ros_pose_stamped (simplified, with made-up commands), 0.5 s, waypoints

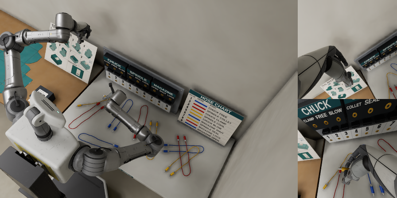R 563 57 157, -23 72 -65, 82 -21 -53, 3, tips 17 33 122, 20 56 123, 7 49 68, -11 46 60. L 630 238 526, 0 0 -100, -100 0 0, 11, tips 16 -31 122, 18 -70 124, 7 -47 80, -10 -44 72. Base. Camera -208 -598 1715, 50 22 -84, 52 -85 8
right_pose: {position: {x: 0.5630, y: 0.0571, z: 0.1570}, orientation: {x: -0.772, y: -0.480, z: -0.099, w: 0.403}}
right_gripper: {position: 0.0027}
right_thumb: {thumb_x: 0.0169, thumb_y: 0.0332, thumb_z: 0.1219}
right_index: {index_x: 0.0204, index_y: 0.0557, index_z: 0.1231}
right_middle: {middle_x: 0.0069, middle_y: 0.0486, middle_z: 0.0676}
right_ring: {ring_x: -0.0108, ring_y: 0.0462, ring_z: 0.0600}
left_pose: {position: {x: 0.6304, y: 0.2382, z: 0.5264}, orientation: {x: 0.707, y: -0.707, z: -0.001, w: 0.001}}
left_gripper: {position: 0.0111}
left_thumb: {thumb_x: 0.0165, thumb_y: -0.0312, thumb_z: 0.1223}
left_index: {index_x: 0.0179, index_y: -0.0699, index_z: 0.1239}
left_middle: {middle_x: 0.0066, middle_y: -0.0470, middle_z: 0.0804}
left_ring: {ring_x: -0.0104, ring_y: -0.0436, ring_z: 0.0717}
base: {forward: 0.0000, left: 0.0000, turn_left: 0.000}

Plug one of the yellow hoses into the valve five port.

right_pose: {position: {x: 0.5977, y: 0.0102, z: 0.1429}, orientation: {x: -0.857, y: -0.220, z: -0.148, w: 0.442}}
right_gripper: {position: 0.0004}
right_thumb: {thumb_x: 0.0169, thumb_y: 0.0462, thumb_z: 0.1179}
right_index: {index_x: 0.0218, index_y: 0.0437, index_z: 0.1154}
right_middle: {middle_x: 0.0069, middle_y: 0.0478, middle_z: 0.0682}
right_ring: {ring_x: -0.0108, ring_y: 0.0461, ring_z: 0.0602}
left_pose: {position: {x: 0.6304, y: 0.2383, z: 0.5264}, orientation: {x: 0.707, y: -0.707, z: -0.001, w: 0.001}}
left_gripper: {position: 0.0109}
left_thumb: {thumb_x: 0.0161, thumb_y: -0.0311, thumb_z: 0.1223}
left_index: {index_x: 0.0178, index_y: -0.0701, index_z: 0.1239}
left_middle: {middle_x: 0.0065, middle_y: -0.0471, middle_z: 0.0807}
left_ring: {ring_x: -0.0104, ring_y: -0.0429, ring_z: 0.0712}
base: {forward: 0.0000, left: -0.0001, turn_left: 0.000}
